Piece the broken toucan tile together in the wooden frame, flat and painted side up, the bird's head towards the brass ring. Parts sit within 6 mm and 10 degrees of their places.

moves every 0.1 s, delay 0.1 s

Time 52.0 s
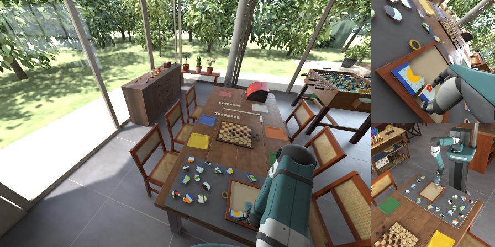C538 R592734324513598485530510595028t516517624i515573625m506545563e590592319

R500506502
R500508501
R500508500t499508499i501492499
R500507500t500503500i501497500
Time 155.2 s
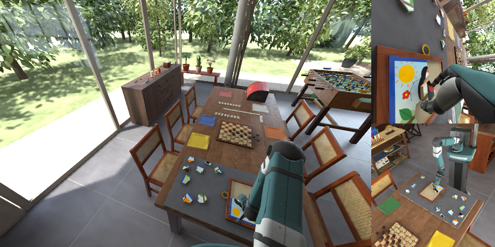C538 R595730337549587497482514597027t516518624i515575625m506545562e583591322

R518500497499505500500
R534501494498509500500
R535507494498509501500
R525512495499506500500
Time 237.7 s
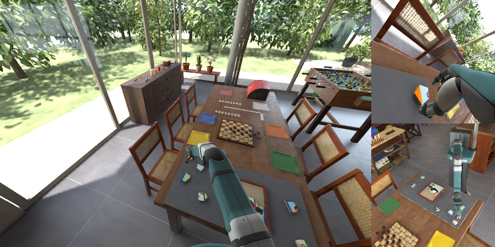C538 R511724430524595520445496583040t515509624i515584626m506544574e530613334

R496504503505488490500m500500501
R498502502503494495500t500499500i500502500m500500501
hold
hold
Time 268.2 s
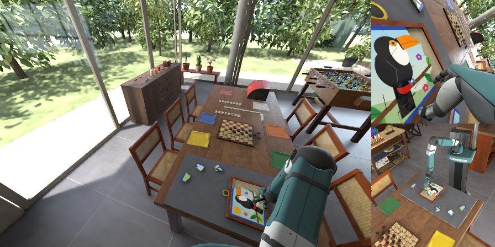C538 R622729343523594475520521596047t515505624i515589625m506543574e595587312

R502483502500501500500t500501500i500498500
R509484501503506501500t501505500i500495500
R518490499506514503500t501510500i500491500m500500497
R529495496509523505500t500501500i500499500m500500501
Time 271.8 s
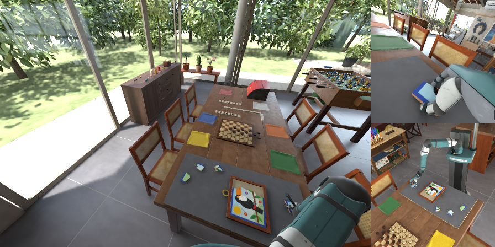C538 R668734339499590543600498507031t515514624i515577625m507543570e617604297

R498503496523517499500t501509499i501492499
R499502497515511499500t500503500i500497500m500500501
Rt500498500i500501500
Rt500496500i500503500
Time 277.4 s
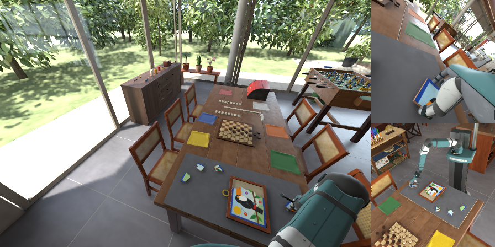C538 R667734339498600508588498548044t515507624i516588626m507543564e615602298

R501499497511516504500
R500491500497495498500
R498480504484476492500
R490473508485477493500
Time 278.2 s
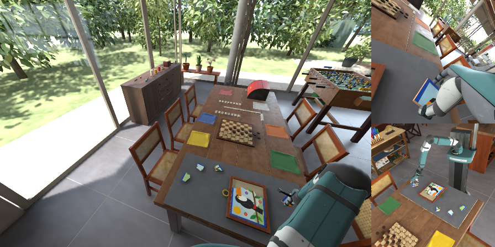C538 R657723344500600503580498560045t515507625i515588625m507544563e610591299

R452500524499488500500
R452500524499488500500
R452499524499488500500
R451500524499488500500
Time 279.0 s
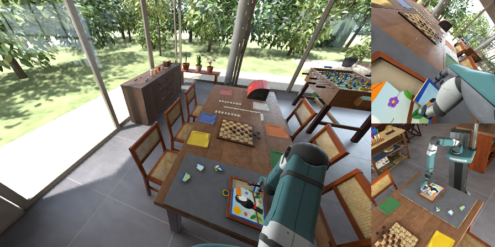C538 R618723362501600499554500584045t515507625i515588625m507544563e592586314

R452499523499487500500
R454500522499488500500
R457501520499489500500
R466505516499491500500
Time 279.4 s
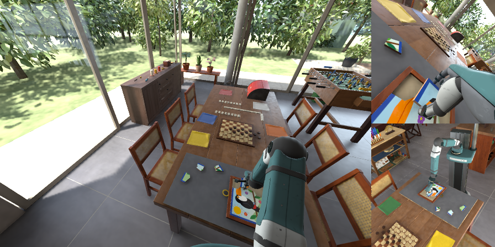C538 R599723371502600497538501593045t515507625i515588625m507544563e581585320

R476509512500493500500
R487508506
R495503502500499500500
hold
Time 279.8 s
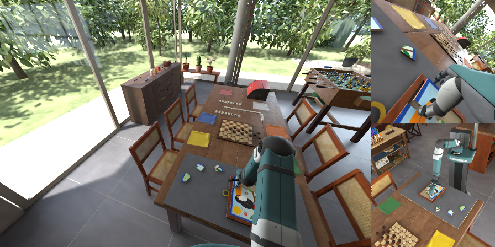C538 R591726375503600497530502595045t515507625i515588625m507544563e575588324

hold
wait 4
R500500501
hold
hold
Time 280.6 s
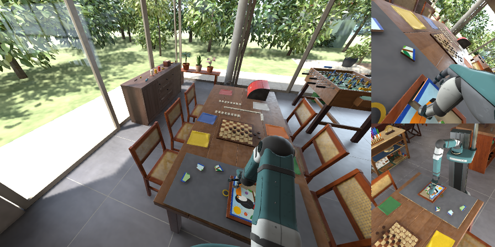C538 R590725375503600497530502595045t515507625i515588625m507544563e575588324

hold
R500502499
R501505499
R501507499
R500509499t500508500i501492500m500501500
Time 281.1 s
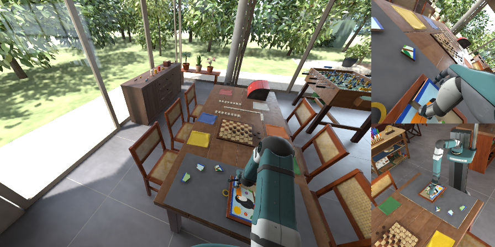C538 R591726375503600497530502595045t515507625i515588625m507544563e575589325

R500507500500499500500t500503500i500497500m500501500
R500504500t500499500i500501500m500499500
Rt500497500i500503500m500499500
R500501500500500500500t500495500i500504500
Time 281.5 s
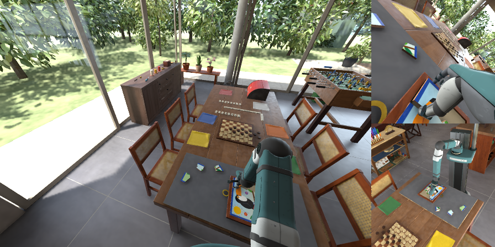C538 R591729375504600497530502595046t515506624i515589625m507545563e575591325

R500500500m500500501
R502499499t500497500m500499506
R510498497498502501500t500498500i500501500
R518498494495504502500m500500506
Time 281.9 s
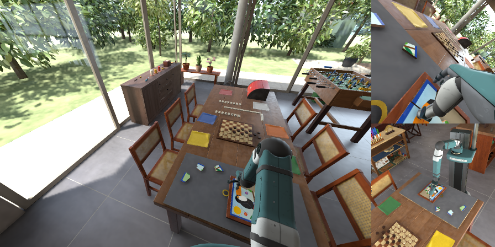C538 R591729375504600497530502595052t515501625i515593625m507544565e575591325

R518497492494503502500m500500506
R511497489494502502500
R503497483494501502500
R499498478494501502500
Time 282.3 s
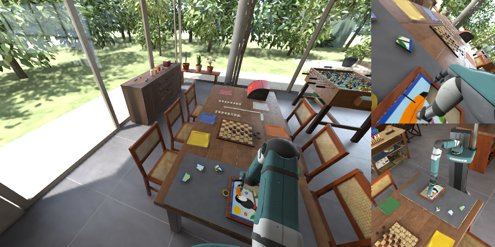C538 R597728372501599489534510594053t515500625i515593625m507543573e579590323

R498501476494501502500
R497504479494501502500
R496504488496500502500
R496502496498499501500
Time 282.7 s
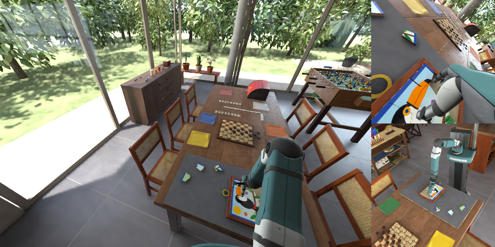C538 R596729362497598481534519592053t515500625i515593625m507543574e580587322

R497500500
R497499501500499500500
hold
hold
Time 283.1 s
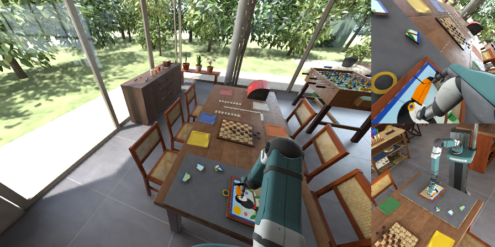C538 R594729361497598479533521592053t515500625i515593625m507543574e579587322

hold
R502491500
R501483500500501500500t500504500i500495500
R492484506503503501500i500495500
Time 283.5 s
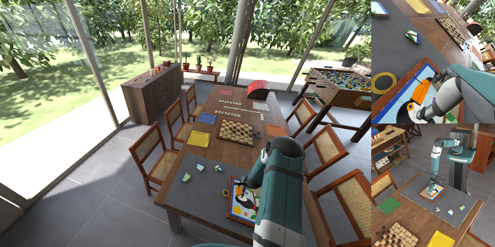C538 R595727361497598479533521592053t515500625i515593625m507543574e579586321

R479491515507505502500t500504500i500495500
R465496526511507504500t500504500i500496500
R455499533513508507500t500501500i500498500
R451500536514509509500t500506500i500494500m500500499
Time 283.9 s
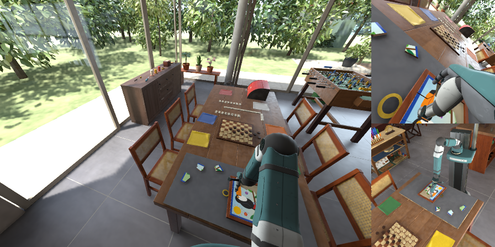C538 R584723369491599491540512591045t515506625i515587625m507543574e574583322

R450500536515509511500t500501500i500498500m500501501
R449501536516509512500t500505500i500494500m500500499
R448501536515508513500t500499500i500502500m500500501
R449501536514508515500t500499500i500503500
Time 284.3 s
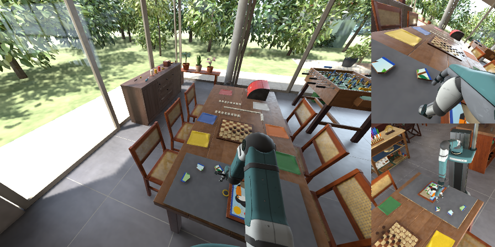C538 R563723385476596514551500586039t515509625i515582625m507543573e562588328

R450502536514508516500
R453502534513507516500
R457502531512506516500
R466505524509504513500
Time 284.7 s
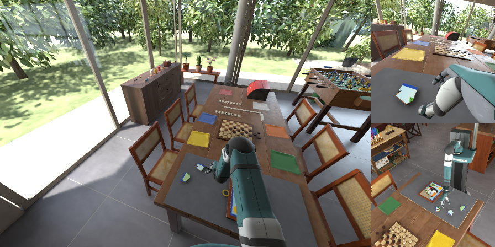C538 R542723401457584535560497580042t515508625i515585625m507543574e550597332

R476507517506503509500
R488505509503502505500
R496502503
hold
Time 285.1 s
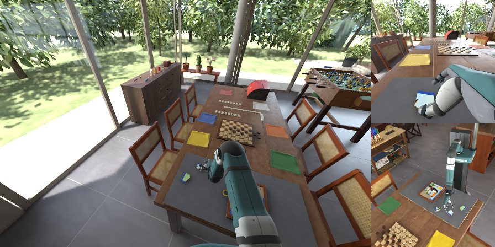C538 R533725407449575542563499578042t515508625i515585625m507543574e545604334

R500500500500500500500
R500502501
R495509505500499500500
R490517509500498499500
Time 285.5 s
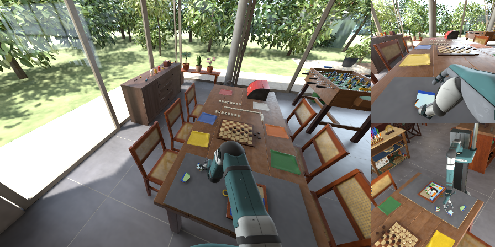C538 R533726408449575542563499578042t515508625i515585625m507543574e545605335

R491519508500498499500
R497515503t500504500i500497500
R500510500t500503500i500496500m500500499
R501507500t500503500i500496500m499500500
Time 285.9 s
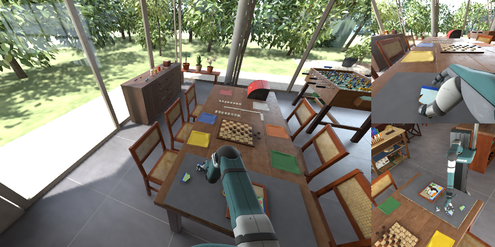C538 R530733410449576541561498579040t515509625i515584625m507543574e543612336

Rt500504500i500495500
Ri500495500
Ri500495500
Rt499504500i500495500m501500500
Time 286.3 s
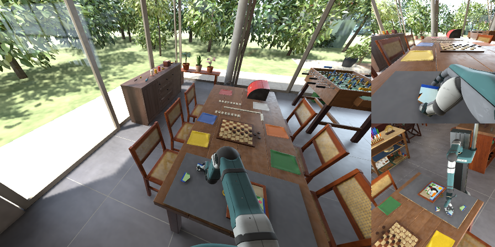C538 R530734410449576541561499579034t516512625i515579625m506543574e543614336

Rt499501500i500499500
Rt500505499i501495499m500500499
Rt500509499i501492499m500500497
R500500500499499499500t500511499i501490499
R499499501495495493500t500512499i501489499m500500497
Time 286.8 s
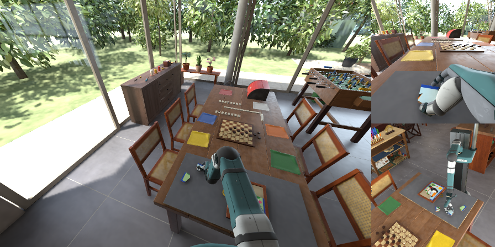C538 R530734410449576541561499579032t516513624i515576625m506543572e543614336

R498498502491489486500m500500497
R498498504489482479500m500500497
R497498504488476475500m500500497
R496498503489472474500
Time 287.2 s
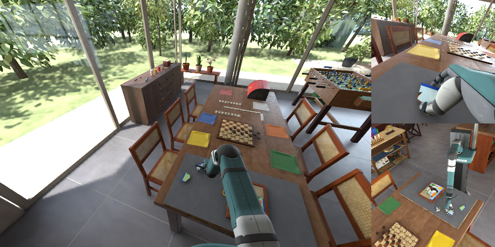C538 R530734411462590521544497590031t517514624i515576626m506543568e542610336

R496498502492470474500m500500497
R496499501496469475500
R495499501499469476500m500500497
R495500500502469477500
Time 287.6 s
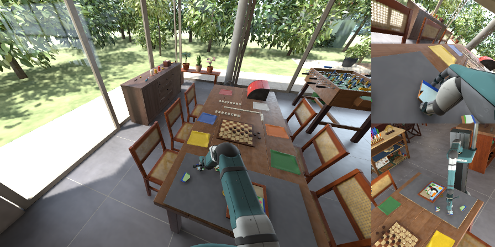C538 R529734411494600502500498600031t516514624i515576626m506543565e541607335

R496500499504470478500
R497501498505474481500m500501499
R497499498505482487500
R500491499500504503500
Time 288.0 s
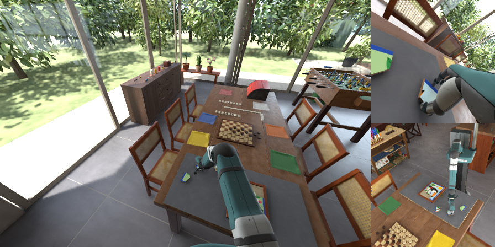C538 R529734411521597511461498592031t516514624i515576626m506544563e538607335

R504480501494523517500
R512474498494523516500
R519474492498513507500
R531482485499508502500
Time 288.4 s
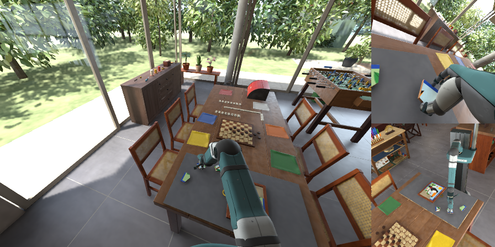C538 R531726409507600503482498598032t515514624i515576626m506544563e540601333

R541492480499509501500
R547499477499510501500
R548500477499511501500
R547500477499511501500
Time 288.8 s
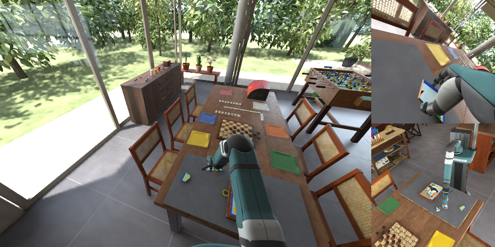C538 R548723401505600501496499600032t515514624i516576626m506544563e548593331

R548500477499511501500
R549500477499511501500
R549499476499512501500
R548500476499512501500
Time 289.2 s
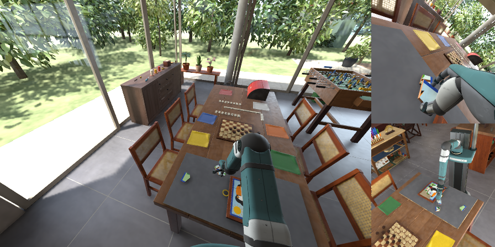C538 R567723391503600500512500599032t515514624i516576626m506544563e559589329

R547500476499512501500
R548500477499512501500
R548499477499512501500
R546500477499512501500
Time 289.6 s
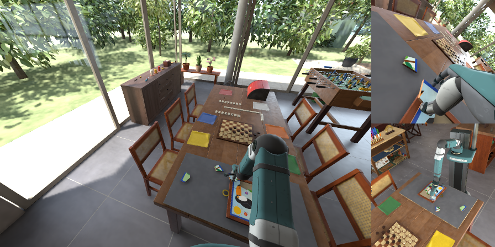C538 R587723382501600498530502595032t515514624i516576626m506544563e570587325

R541501479500511501500t502511499m500501500
R533506483500509501500
R524510488499506501500
R513508494499503500500
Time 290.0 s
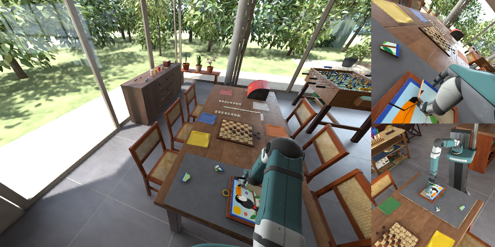C538 R602724374499600498543503590032t516514624i516576626m506545563e580587322

R505502498
hold
hold
R501503500500499499500
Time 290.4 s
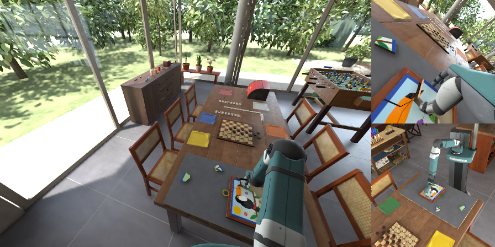C538 R604725373499600497545503589032t516514624i516576626m506545563e582589321

R501506501500498498500
R500508501
R500508501t500508499i500492499
R500506501500500500500t500503500i500497500
